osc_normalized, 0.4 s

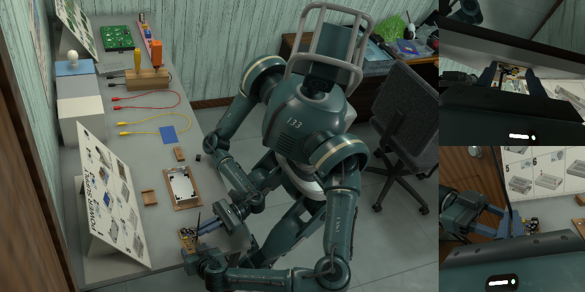R 425 127 64, 98 8 -17, 8 -100 0, 6. L 455 158 16, -7 -78 -62, 100 -9 0, 61. Base. Camera 778 715 1129, -38 -60 -70, -90 42 12

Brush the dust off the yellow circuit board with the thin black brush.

[-0.013, -0.022, 0.105, 0.000, 0.000, 0.000, 1.00, 0.000, 0.000, 0.000, 0.000, 0.000, 0.000, 0.08, 0.000, 0.000, 0.000]
